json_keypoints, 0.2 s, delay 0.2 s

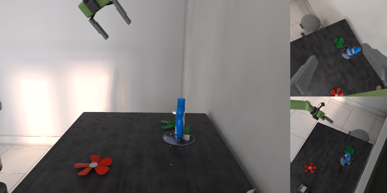R 473 -69 404, 61 -18 -77, 37 -80 48, 99. Camera -29 -768 388, 65 71 -28, 73 -68 0
{"arm": {"points": [400.7, -47.2, 497.3, 451.3, -21.4, 376.0, 495.7, -116.1, 432.8]}}

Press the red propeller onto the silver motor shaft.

{"arm": {"points": [380.2, -47.9, 461.1, 395.0, -58.7, 328.4, 480.4, -107.5, 395.3]}}
